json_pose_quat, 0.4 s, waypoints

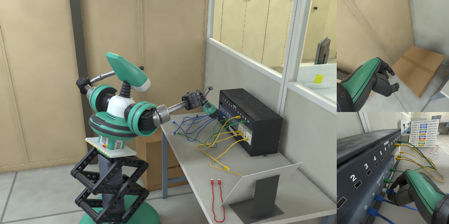R 699 -277 864, 55 -35 -76, -49 -87 4, 3, tips 15 33 124, 16 57 126, 6 46 62, -10 43 56, -22 42 51. L 490 345 962, 14 -17 -98, -76 -65 0, 14, tips 15 -27 124, 15 -68 126, 6 -43 74, -10 -40 66, -21 -39 59. Base. Camera -911 -1439 1776, 63 66 -41, 72 -69 0
{"right": {"position": [0.699, -0.277, 0.864], "rotation": [0.107, 0.909, -0.229, 0.330], "gripper": 0.003, "thumb": [0.015, 0.033, 0.124], "index": [0.016, 0.057, 0.126], "middle": [0.006, 0.046, 0.062], "ring": [-0.010, 0.043, 0.056], "little": [-0.022, 0.042, 0.051]}, "left": {"position": [0.490, 0.345, 0.962], "rotation": [0.048, 0.902, -0.418, 0.100], "gripper": 0.014, "thumb": [0.015, -0.027, 0.124], "index": [0.015, -0.068, 0.126], "middle": [0.006, -0.043, 0.074], "ring": [-0.010, -0.040, 0.066], "little": [-0.021, -0.039, 0.059]}, "base": [0.000, 0.000, 0.000]}

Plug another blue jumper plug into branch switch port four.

{"right": {"position": [0.702, -0.283, 0.865], "rotation": [0.102, 0.924, -0.251, 0.270], "gripper": 0.000, "thumb": [0.016, 0.044, 0.121], "index": [0.018, 0.046, 0.122], "middle": [0.006, 0.045, 0.063], "ring": [-0.010, 0.043, 0.055], "little": [-0.021, 0.041, 0.052]}, "left": {"thumb": [0.015, -0.026, 0.124]}}
